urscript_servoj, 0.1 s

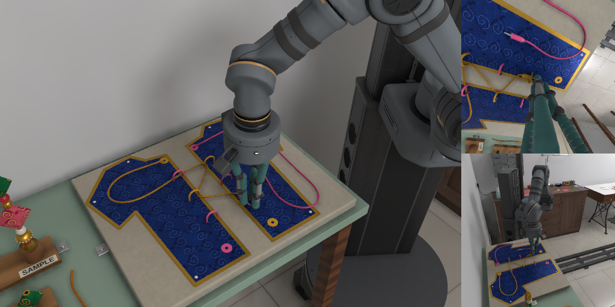R joints 18 75 32 102 -14 53 69, 188 -420 32, 0 1 -100, -7 100 1, 14. Torso joints 649. Base. Camera 801 -478 715, -74 2 -67, 5 100 -2
servoj([0.3157, 1.3099, 0.5644, 1.7863, -0.2488, 0.9296, 1.1976])
rq_move(227)
set_torso([0.649])
set_base([0.000, 0.000, 0.0000])

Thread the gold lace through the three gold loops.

servoj([0.3058, 1.3219, 0.5999, 1.7929, -0.2357, 0.8791, 1.2184])
set_base([0.000, 0.000, 0.0003])
